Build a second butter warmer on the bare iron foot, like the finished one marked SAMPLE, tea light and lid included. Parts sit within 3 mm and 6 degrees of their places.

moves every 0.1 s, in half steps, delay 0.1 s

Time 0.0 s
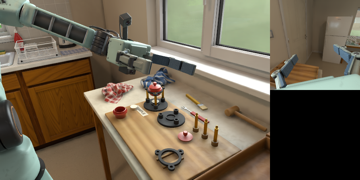C525 R518536344563507423428469438138e393498397

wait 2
R502502505501498503500
R503504511502496505500
R506508519502492508500
R506510526501490512500
R509512534501488514500
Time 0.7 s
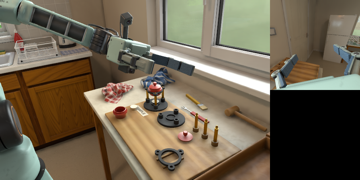C525 R519537347566511426432466435138e392496394

R509516541502484517500e502462458
R507518549503480520500
R508518557504476522500
R506520565503474524500
R504522573501472528500e519454431
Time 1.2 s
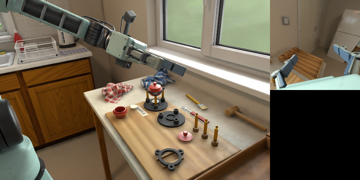C525 R521542361575525439452457423138e393486383

R501524578501468528500e530452423
R499524581503464529500
R493522589500462530500
R486522593500460530500e550464425
R481524599500456530500e562466420
